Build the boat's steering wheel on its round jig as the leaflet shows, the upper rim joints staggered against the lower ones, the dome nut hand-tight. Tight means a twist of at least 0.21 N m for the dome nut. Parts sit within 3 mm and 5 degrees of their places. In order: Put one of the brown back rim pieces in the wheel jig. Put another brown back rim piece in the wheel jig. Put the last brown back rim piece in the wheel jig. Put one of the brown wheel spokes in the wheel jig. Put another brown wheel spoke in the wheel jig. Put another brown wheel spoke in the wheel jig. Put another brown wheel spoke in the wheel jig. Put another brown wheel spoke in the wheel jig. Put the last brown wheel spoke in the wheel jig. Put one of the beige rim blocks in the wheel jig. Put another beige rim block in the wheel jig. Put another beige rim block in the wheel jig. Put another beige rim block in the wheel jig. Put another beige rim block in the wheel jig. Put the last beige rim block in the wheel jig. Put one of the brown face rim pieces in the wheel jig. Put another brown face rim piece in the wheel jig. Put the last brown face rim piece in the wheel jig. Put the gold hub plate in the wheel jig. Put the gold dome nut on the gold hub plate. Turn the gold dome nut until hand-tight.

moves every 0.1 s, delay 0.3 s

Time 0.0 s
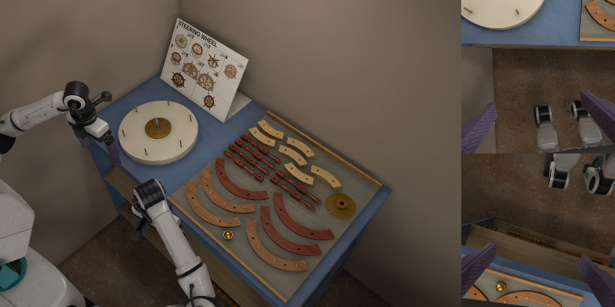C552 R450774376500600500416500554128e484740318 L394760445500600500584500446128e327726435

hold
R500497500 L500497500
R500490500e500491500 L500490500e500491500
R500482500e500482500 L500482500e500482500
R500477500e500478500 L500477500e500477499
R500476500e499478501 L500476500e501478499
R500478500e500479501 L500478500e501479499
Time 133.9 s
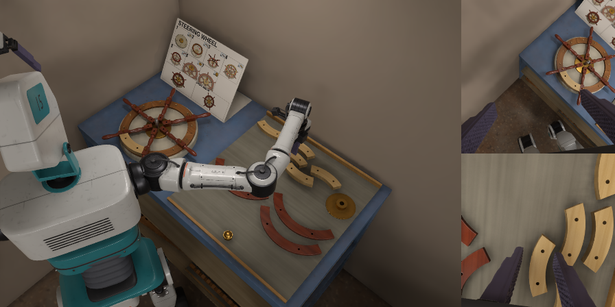C552 R559807474500600500568500573046e521742409 L341700474512593535597481516128e296684404

hold
R501500500500500500500
hold
hold
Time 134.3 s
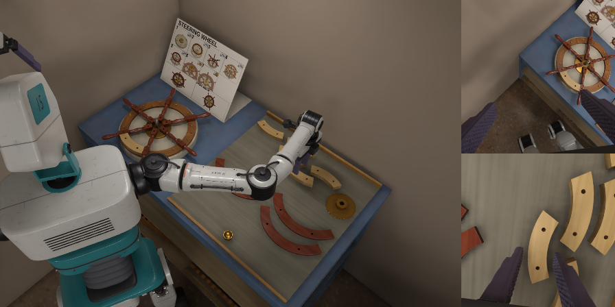C552 R565813470500600500568500574046e521743409 L341700474512593535597481516128e296684404

R499503501
R499507500
R499514500
R500520500
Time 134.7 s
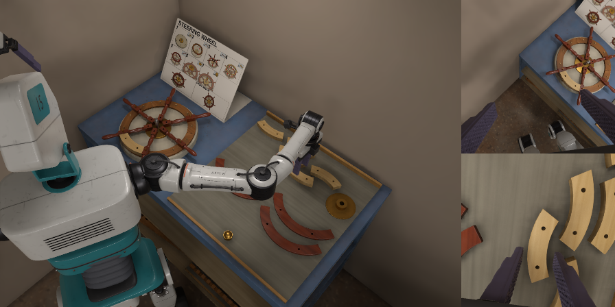C552 R566813470500600500568500574046e521743409 L341700474512593535597481516128e296684404

R500522501
R500521500
R500515500
R500509500
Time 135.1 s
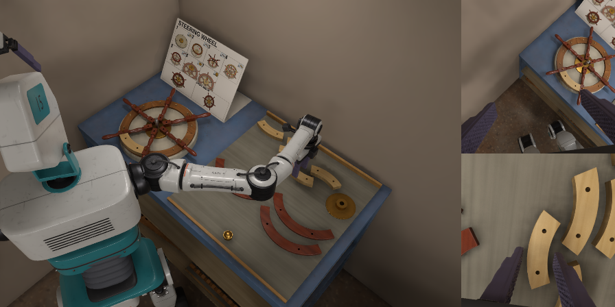C552 R565820470500600500568500574046e521745410 L341700474512593535597481516128e296684404

R500504500e500505500
R500501500
hold
R500500500500500500460
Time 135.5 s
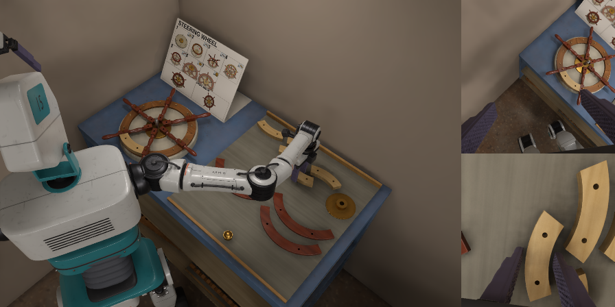C552 R565826470500600500568500574046e521747410 L341700474512593535597481516128e296684404

R500500500500500500460
R500500500500500500460
R500500500500500500462
hold
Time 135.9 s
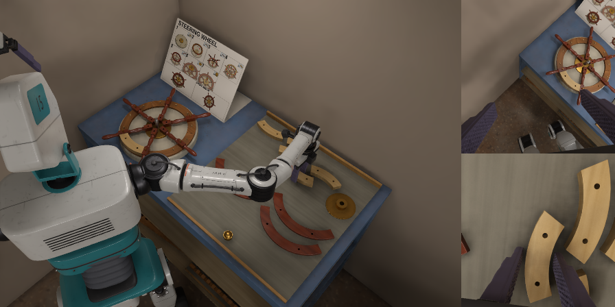C552 R565826470500600500568500574038e521747410 L341700474512593535597481516128e297684404

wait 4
R500494500
R499487501
R496476502500499500500
R491467503500498500500
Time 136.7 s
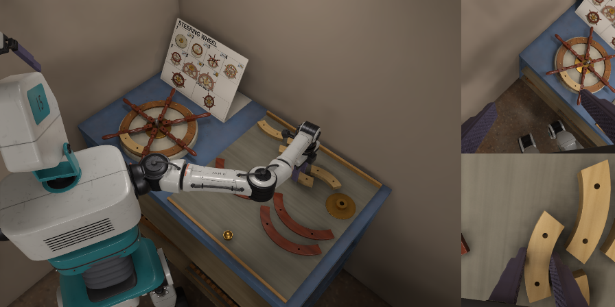C552 R565825470500600500568500574035e521747410 L341700474512593535597481516128e297684404

R481461507500496500500e499490494
R471459511500493500500e499493495
R460466516500490500500
R450476518499489501500
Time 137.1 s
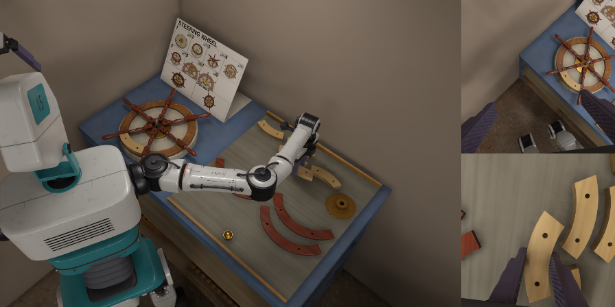C552 R561811472500600501565499576035e521743407 L341700474512593535597481516128e297684404

R442487519499487501500
R438495519500486501500e501501506
R436499518500486501500e501503508
R435501517500486501500e502504514
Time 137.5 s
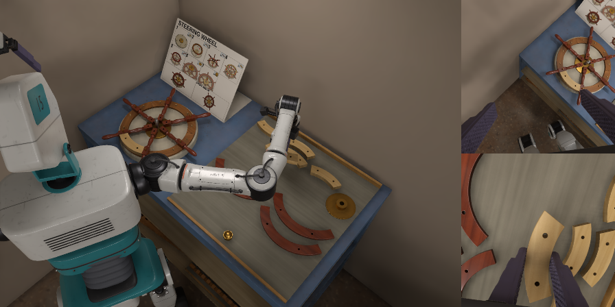C552 R540800479501600500551499586035e521740407 L341700474512593535597481516128e297684404

R434501515500486502500
R434500513500486502500
R434501511499486501500
R434501510500485501500e499503534
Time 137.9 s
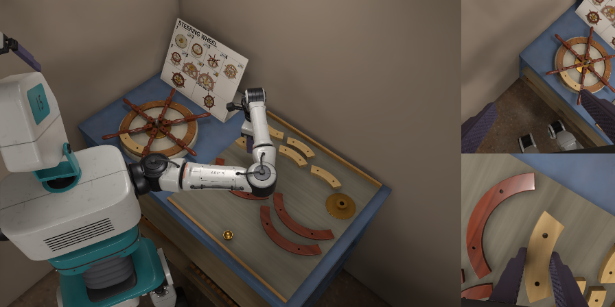C552 R512800486501600501532499595035e521741412 L341700474512593535597481516128e296684404

R434500508500485501500e497505538
R435500506500485501500
R434500505500485501500
R434500503500485501500
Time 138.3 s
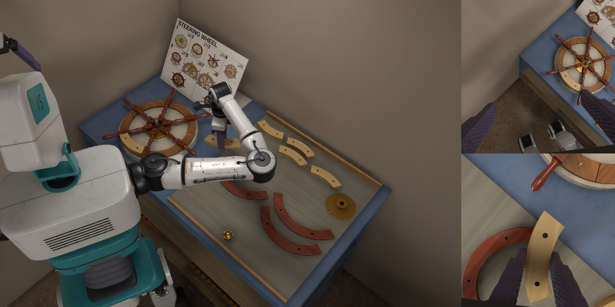C552 R484800491501600500511500599035e521742426 L341700474512593535597481516128e296684404

R436501502500485501500
R439503501500486501500
R446508500500487501500
R456513499500489501500
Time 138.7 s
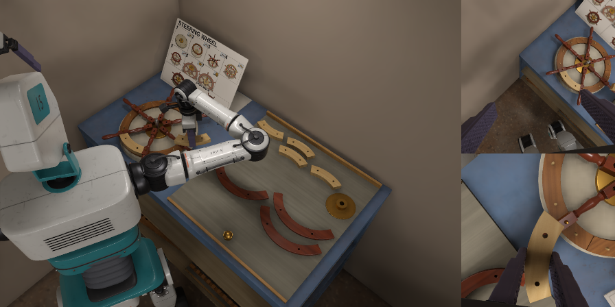C552 R455800492501600500488500599035e515742448 L341700474512593535597481516128e297684404

R469518499500492501500
R479520499500495501500
R489517499
R497510500
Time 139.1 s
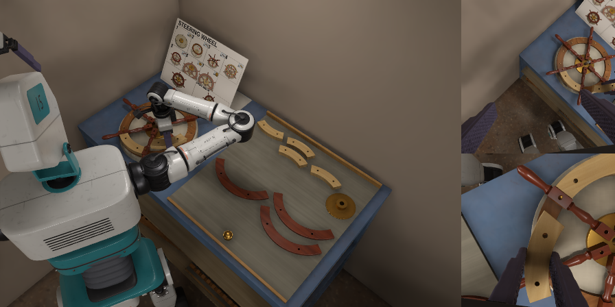C552 R436805492501600500472500596035e505745465 L341700474512593535597481516128e297684404

R500504500
hold
hold
R500500500
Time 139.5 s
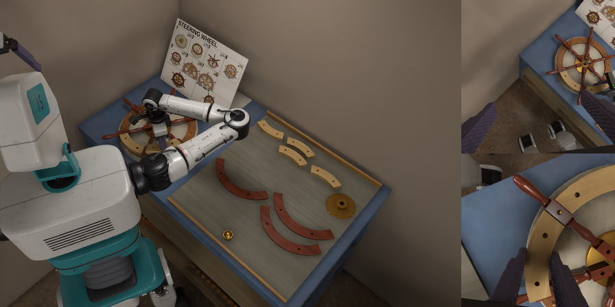C552 R433811492500600500470500595035e504746467 L341700474512593535597481516128e296684404

R500502501
R500504501500499500500
R500505500
R501506500e500497500
R501505500
R499504502
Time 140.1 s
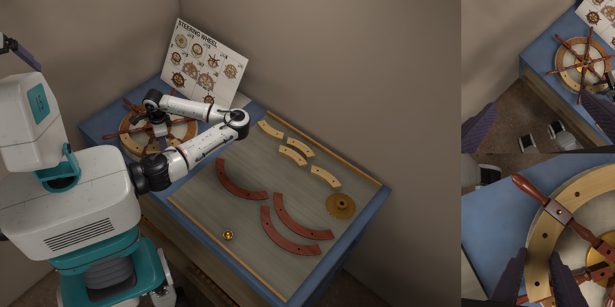C552 R433812492500600500469500595035e504746467 L341700474512593535597481516128e296684404

R499505502
R500505501
R500505500
R500505500
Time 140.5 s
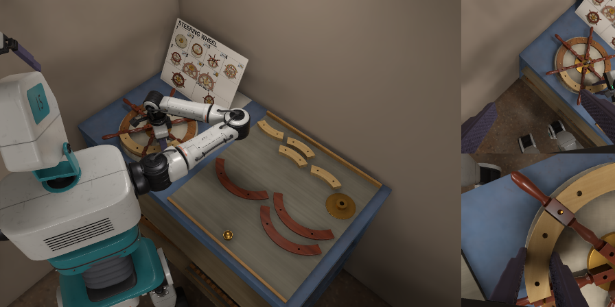C552 R433814492500600500469500595035e503746467 L341700474512593535597481516128e296684404

R500505500
R500505500
hold
hold
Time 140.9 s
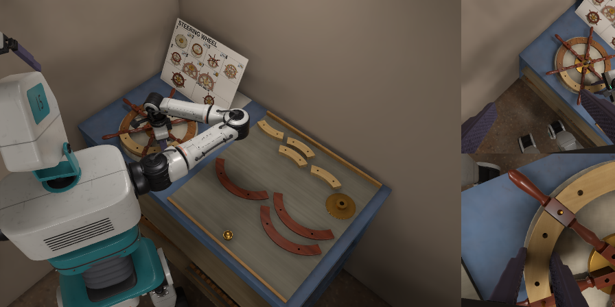C552 R433816493500600500469500595035e503747467 L341700474512593535597481516128e296684404

hold
R500500500500500500514
R500500500500500500510
hold
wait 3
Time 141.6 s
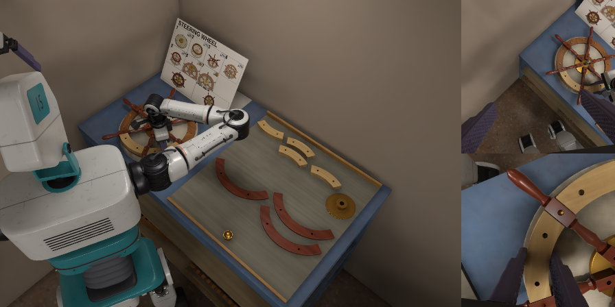C552 R433817493500600500469500595035e503747467 L341700474512593535597481516128e296684404

R500497500
R500492500
R502483500500501500500
R505472501
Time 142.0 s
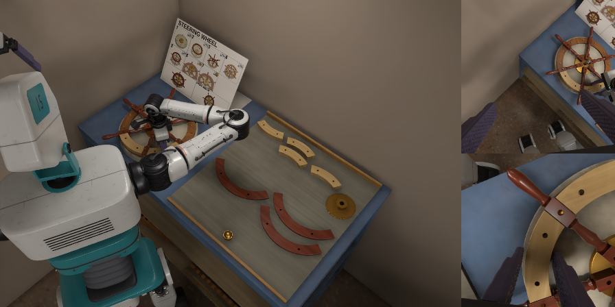C552 R433817493500600500469500595045e503747467 L341700474512593535597481516128e296684404

R513468501500503499500
R522471502500506499500
R534480504500509500500
R547490505500511500500
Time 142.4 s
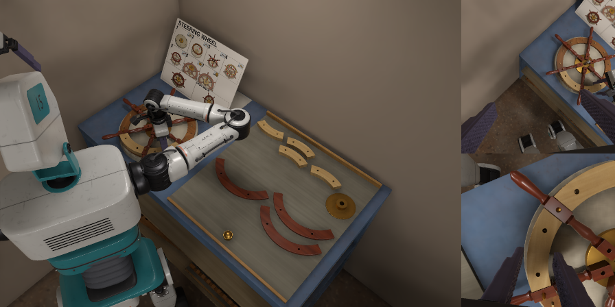C552 R434808493500600501470499596045e505744465 L341700474512593535597481516128e296684404

R556497505499513500500
R561500505499515500500
R564500505500515500500e517498456
R565500504500515499500e512499460
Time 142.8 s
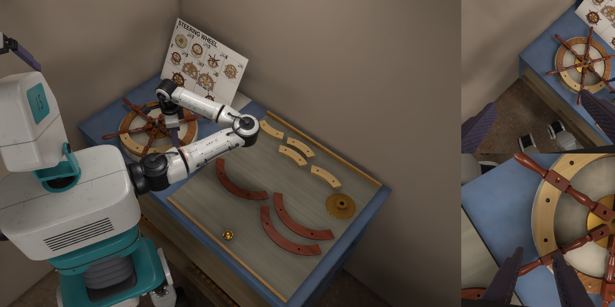C552 R451801494500600501485499599045e515742450 L341700474513593535597481516128e296684404

R565500503500515499500e508499466
R565500503500515499500e506499470
R565500502500515499500e504500475
R566500501500515499500e502499481
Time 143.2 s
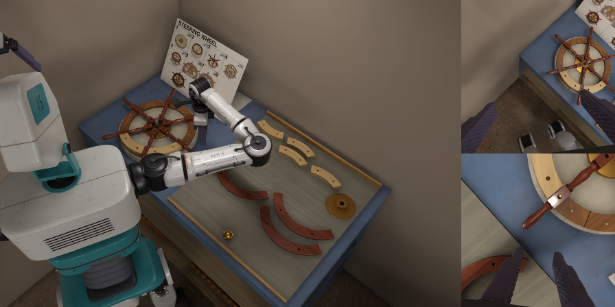C552 R480801496500600500508500600045e520741432 L341700474513593535597481516128e296684404

R565500501500515499500e501498487
R565500500501515499500e501500492
R565501500501515499500e500499496
R565503499500515499500e500500504
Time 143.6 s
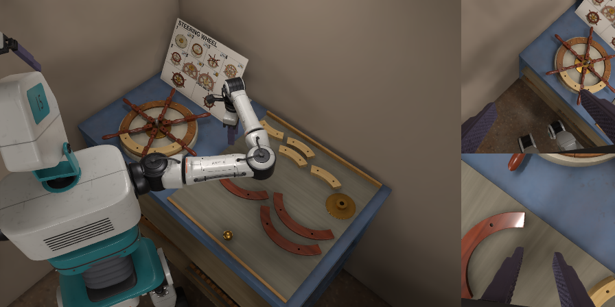C552 R508801497499600500530501595045e521741423 L341700474512593535597481516128e297684404

R563507498500514499500
R561513498500514498500
R554519497500512498500
R543522498500510498500
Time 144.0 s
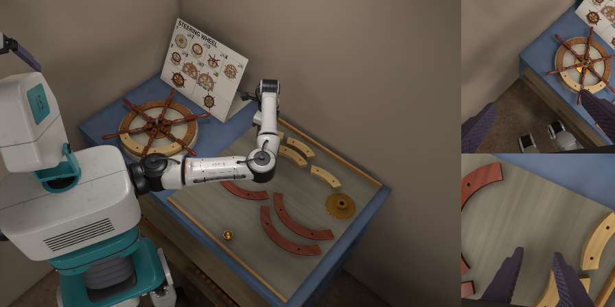C552 R537802496498600500551501586045e521741424 L341700474512593535597481516128e296684404

R531520500501507498500
R520514501501504499500
R511507501500502499500
R504503501500501499500
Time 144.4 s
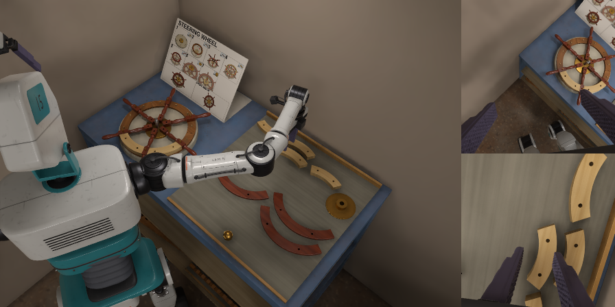C552 R559810494499600500565501576045e521741430 L341700474512593535597481516128e296684404

hold
hold
hold
R500503500
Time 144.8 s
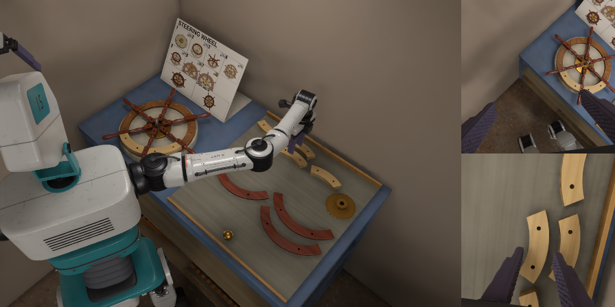C552 R563813494500600500567500574045e520742432 L341700474512593535597481516128e296684404

R500507500
R500514500
R499519501
R500521500
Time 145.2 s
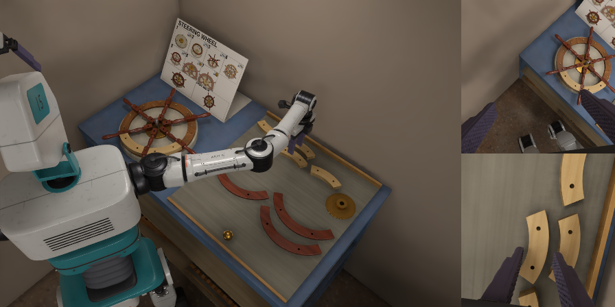C552 R563814494500600500567500574045e520742432 L341700474512593535597481516128e296684404

R500520500e500505503
R500515500e501505502
R500510501e500502501
Re500500501
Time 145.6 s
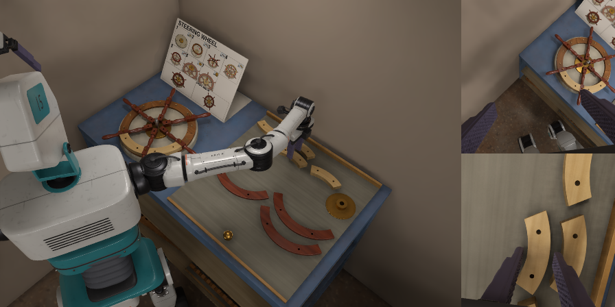C552 R563823494500600500568500574045e520743434 L341700474512593535597481516128e297684404

hold
R500500500
R500500500500500500460
R500500500500500500460
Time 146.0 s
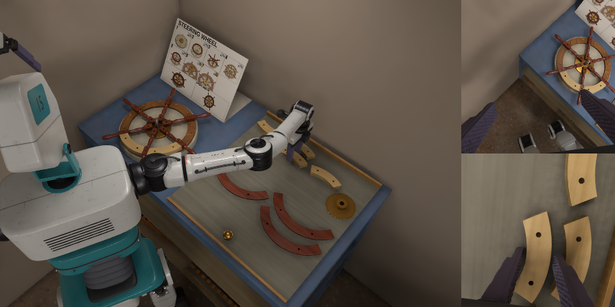C552 R563826494500600500567500574045e520744434 L341700474512593535597481516128e297684404

R500500500500500500460
hold
R500500500500500500460
R500500500500500500490
R500500500500500500490
R500500500500500500490
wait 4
R500495500
R499488500
R496477502
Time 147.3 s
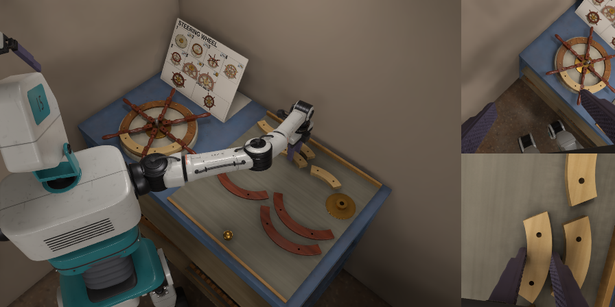C552 R563826494500600500567500574035e520744434 L341700474512593535597481516128e297684404

R492467504
R484461509
R476460514e501499501
R465466520
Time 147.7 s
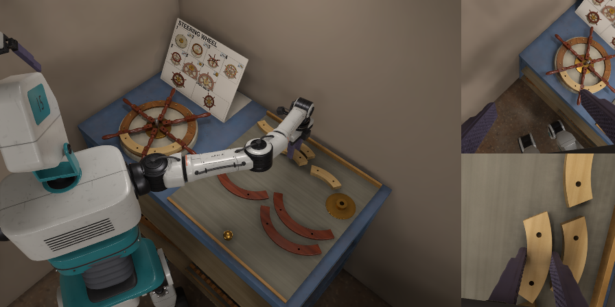C552 R561818495500600500567500574035e520742432 L341700474512593535597481516128e297684404

R456475526
R449486529
R445494531
R444498531
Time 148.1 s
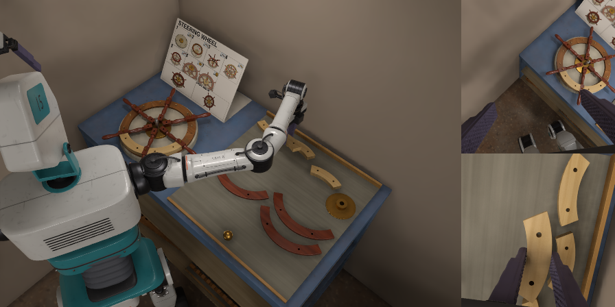C552 R549802502500600501568499574035e520741433 L341700474512593535597481516128e296684404

R443500530
R443500530
R443500530
R443500529500500500500
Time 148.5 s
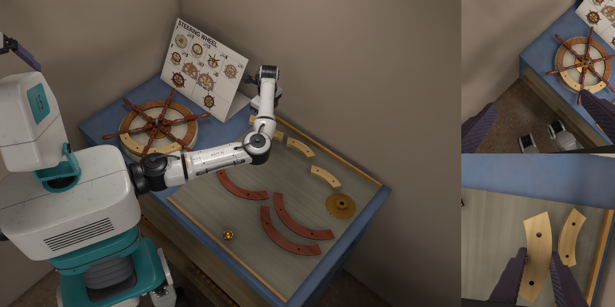C552 R525800516501600500568500574035e517741443 L341700474512593535597481516128e296684404

R443500528
R443500528
R443500527
R443500527e473500535
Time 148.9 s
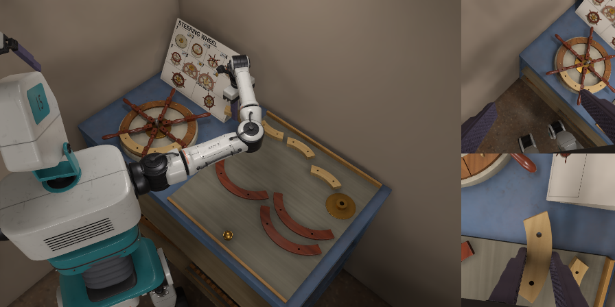C552 R500800529501600500568500574035e511743457 L341700474512593535597481516128e296684404

R442500527e469498535
R443500526e467498533
R446503524
R454508520
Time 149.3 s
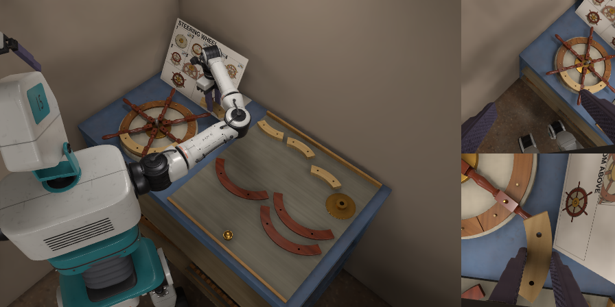C552 R475800541501600499568500574035e498743473 L341700474512593535597481516128e296684404

R463514516
R474519512
R483520508
R491516503
